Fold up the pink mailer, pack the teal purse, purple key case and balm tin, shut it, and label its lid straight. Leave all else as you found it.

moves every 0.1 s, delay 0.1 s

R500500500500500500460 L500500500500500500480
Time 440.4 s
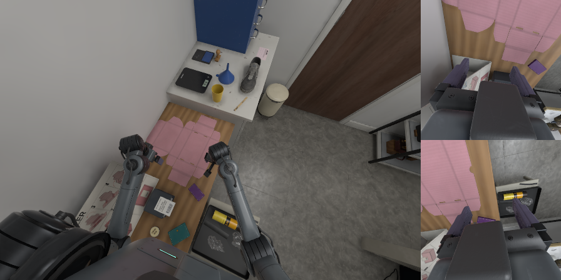C569 R510702292500600500593500463094e539648207 L427692297500600500593500463094e421649209 E521569

R503500497500500500460 L501501498500501500500
R507500491501500500460 L503501494500502500500
R515500481 L508503486501504500500
R523500470502500500500 L512505479502507500500
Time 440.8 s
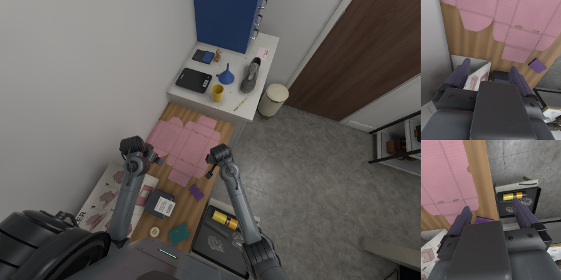C569 R513701288500600501593500463088e541650201 L429692294500600501592500460075e421648205 E521569

R529499463503501500460 L516506472502510499500
R531499460502501499460 L519507468503511499500
R532499460502501499460 L520508466503511499500
R532500460503501500460 L519507466503512499500
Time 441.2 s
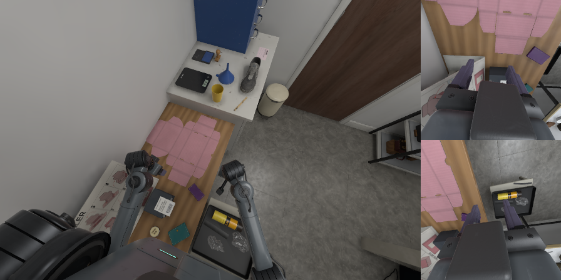C569 R527701271501600505593501462049e548652181 L437696281501600505584501446074e422641190 E521569

R532500460503500500460 L520507466503512499500
R532499460503500499466 L520508466503512499500
R531499461503501499500 L519508467503512500500
R531499460502501500500 L520507467503512499500
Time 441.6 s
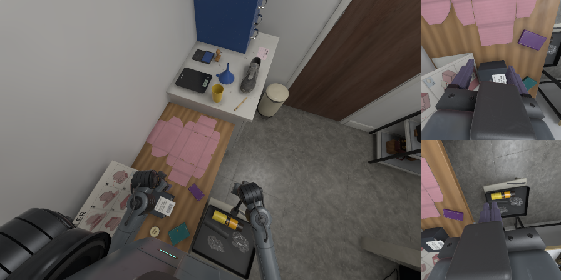C569 R541700253501599510592503462000e551648158 L446699265503600509573504431074e413631177 E521569

R522500471502500500500 L513505475502508499500
R510500487 L507502488501503499500
L502500500
L501500502500500500500
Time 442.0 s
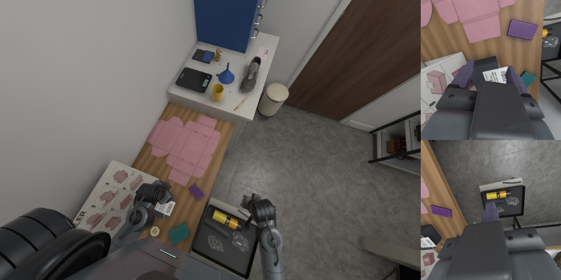C569 R547700246501599512592504462000e548644148 L449700259505599511567505426074e407627174 E521569

L500500500
hold
hold
B501499502
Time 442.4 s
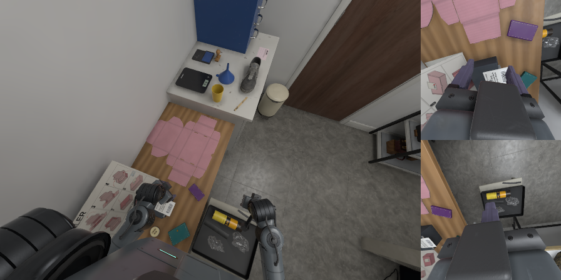C569 R547700246501599512592504462000e549644149 L449700259505599511567504426074e407627175 E521569

B503497507
B505495513
B508493520
B510490527
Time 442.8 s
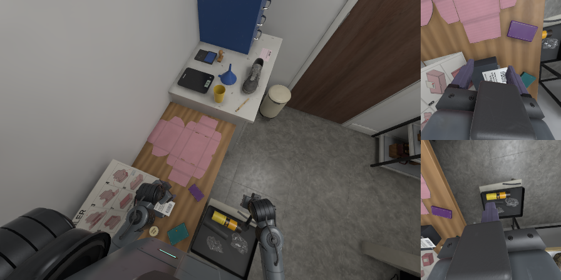C569 R547700246501599512592504462000e549644149 L449700259505599511567504426074e407627175 E521569

B513487533
B516485539
B518483545
B520482551
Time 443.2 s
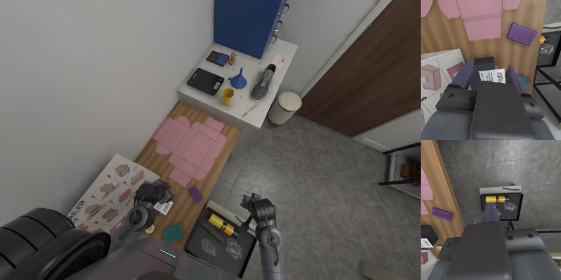C569 R547700246501599512592503462000e549644149 L449700259505599511567504426074e407627175 E521569

B523480556
B525478560
B526476564
B528475569
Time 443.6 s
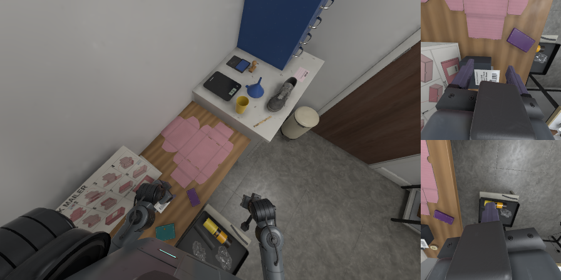C569 R547700246501599512592503462000e549644149 L449700259505599511567504426074e407627175 E521569

R500500500 B530474573
B531473575
B532472577
B533472580
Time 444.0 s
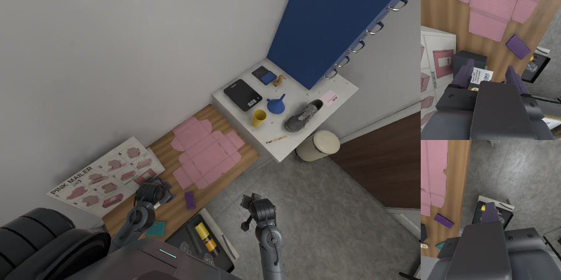C569 R547700246501599512592503462000e549644149 L449700259505599511567504426074e407627175 E521569

B534471582
B534471583
B534471582
B534471582
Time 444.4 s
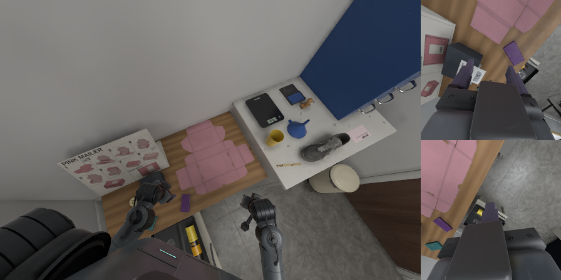C569 R547700246501599512592503462000e549644149 L449700259505599511567504426074e407627175 E521569

B534471582
B533471581
B532472578
B531473576
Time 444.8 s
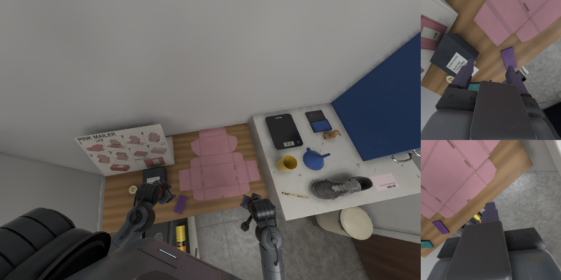C569 R547700246501599512592503462000e549644149 L449700259505599511567504426074e407627175 E521569

B530474574
B529474571
B527475567
B525477562
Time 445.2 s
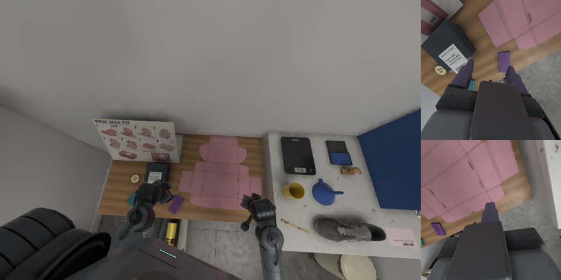C569 R547700246501599512592503462000e549644149 L449700259505599511567504426074e407627175 E521569

B523479557
B522481553
B519483548
B517485542
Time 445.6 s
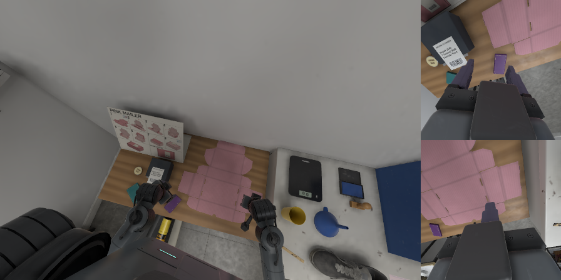C569 R547700246501599512592503462000e549644149 L449700259505599511567504426074e407627175 E521569

B514487535
B511489529
B509491523
B507493517
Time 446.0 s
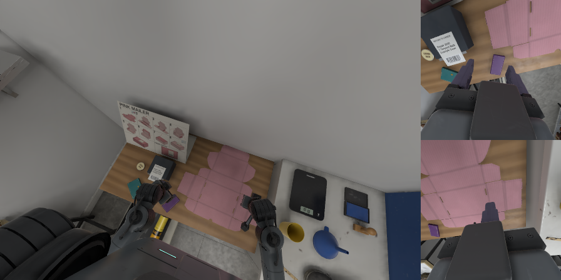C569 R547700246501599512592503462000e549644149 L449700259505599511567504426074e407627175 E521569

B504496510
hold
hold
hold
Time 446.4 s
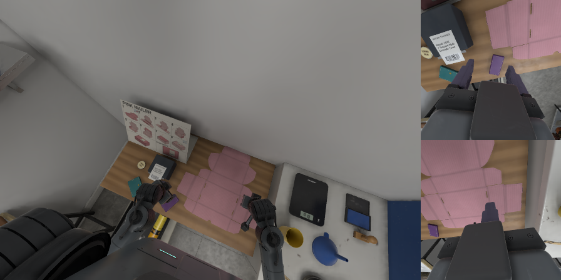C569 R547700246501599512592504462000e549644149 L449700259505599511567505426074e407627175 E521569

hold
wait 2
E497500
E479500
E452500
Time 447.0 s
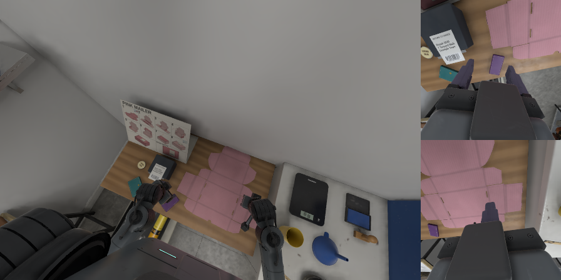C569 R547700246501599512593504463000e549644149 L449700258505599511568504427074e407627174 E521569

E429500
E423500
E440500
hold
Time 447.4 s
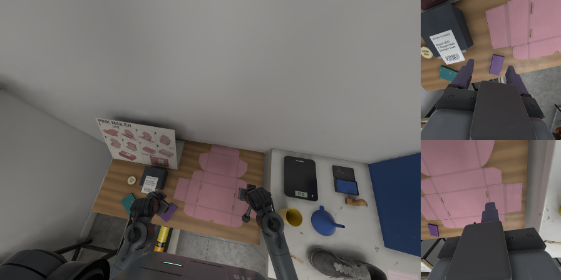C569 R542700258498599512599504490000e571644166 L444700243502599512586504449074e428627150 E505569

hold
hold
hold
hold
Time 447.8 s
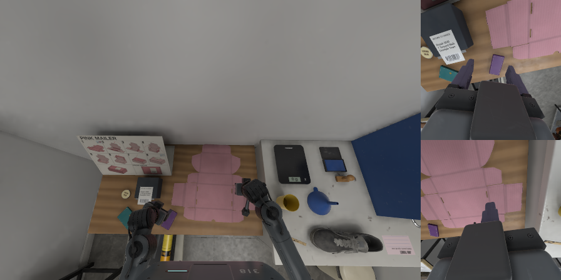C569 R540700261497599512600504498000e577644172 L444700238501599512590504456074e435627145 E500569

hold
L500501499
L500504496499500500500
L501509491498500500500
L501517483496500500500
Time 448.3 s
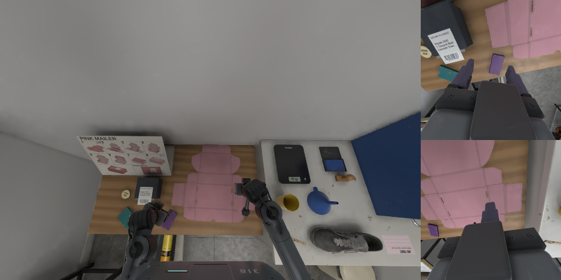C569 R540700261497599512600504498000e577644172 L444702236501599510590504456074e436626144 E500569

L501524475495501500500
L501529470494501501500
L501530469493500501500
L500518481
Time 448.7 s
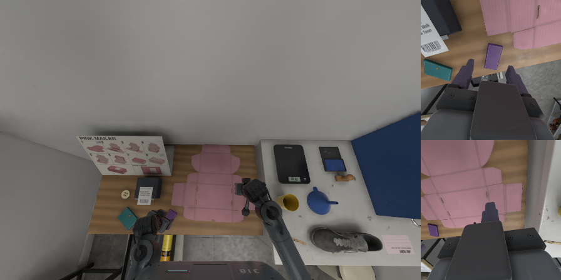C569 R540700261497599512600504498000e577644172 L444714224500600501589501455074e442623141 E500569

L501505494
L500500499
hold
L500501500
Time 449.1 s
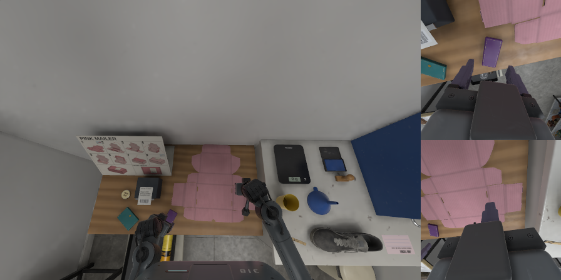C569 R540700261497599512600504498000e577644172 L444716222500600500589500455074e442623141 E500569

L500509501
L500519500
L500530500
L500538500500501500500
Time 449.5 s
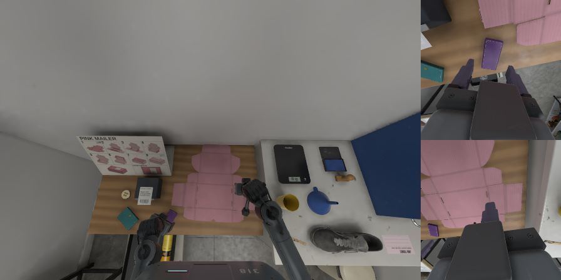C569 R540700261497599512600504498000e577644172 L444724222500600500589500455074e446625143 E500569

L500537500e511513514
L500531500
L501518500
hold
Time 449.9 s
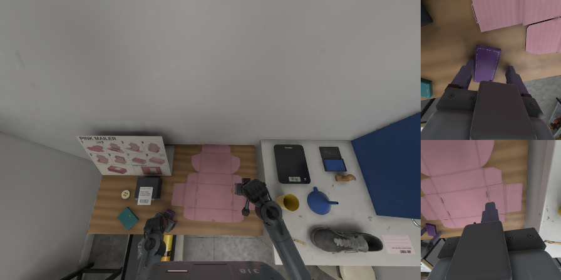C569 R540700261497599512600503498000e577644172 L444737223500600500589500454074e449630148 E500569

hold
L500500499500500500470
hold
hold
hold
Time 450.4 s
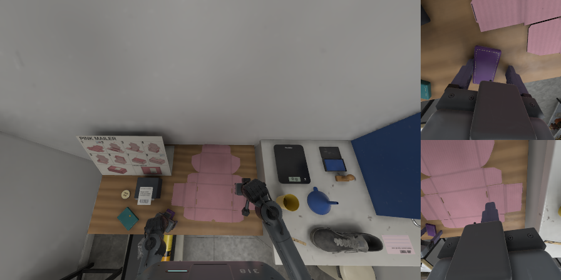C569 R540700261497599512600504498000e577644172 L444737222500600500589500454074e449630148 E500569

hold
hold
hold
hold
L500499500500500500494
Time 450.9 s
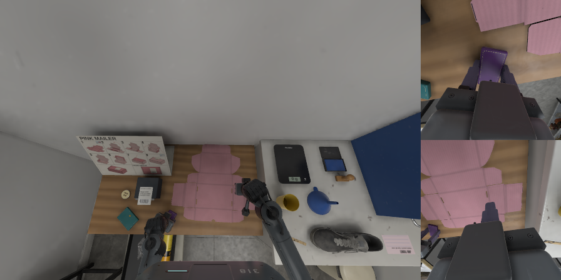C569 R540700261497599512600504498000e576644172 L444737222500600500589500454049e449630148 E500569

L500499501e487501499
Le473501499
Le468501500
Le469501501
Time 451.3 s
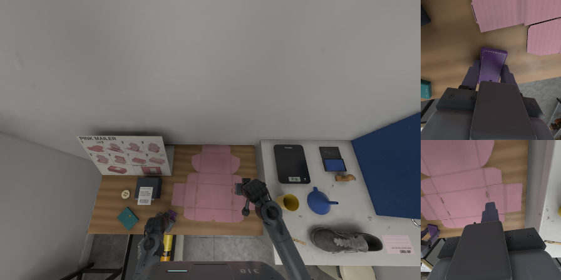C569 R539700261497599512600504498000e577644172 L444737223499600500589501454049e440630148 E500569

Le469501503
Le471500504
L500494499
L499488499
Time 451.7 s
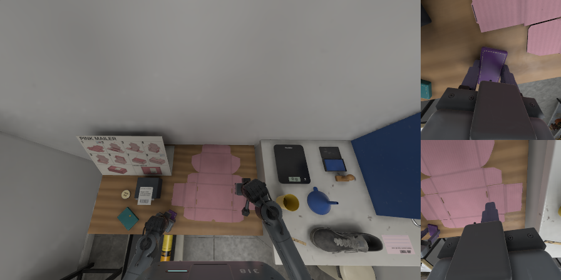C569 R539700262497599512600504498000e577644172 L444736223500600500589500454049e428630149 E500569

L494484499500498500500
L485482501500495500500
L470488501500492500500
L457495500500489500500
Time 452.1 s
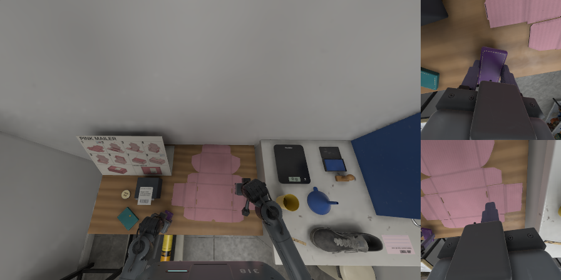C569 R540700261497599512600504498000e576644172 L437729223500600500592500461049e433627145 E500569

L452499499500487500500
L456500499500488500500
L473500499500493500500
hold
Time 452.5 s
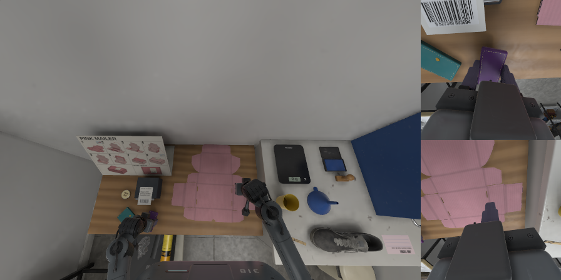C569 R540700262497599512600504498000e577644172 L420729222500600501597500476049e446631149 E500569

hold
hold
L500505500
L500511500
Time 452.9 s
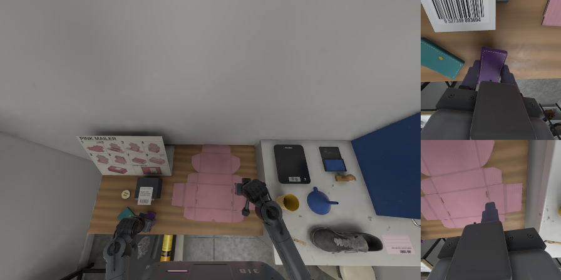C569 R540700261497599512600504498000e577644172 L420730222500600500597500476049e445631149 E500569

L500517500
L500519501500500500516
L500513501
L500504500
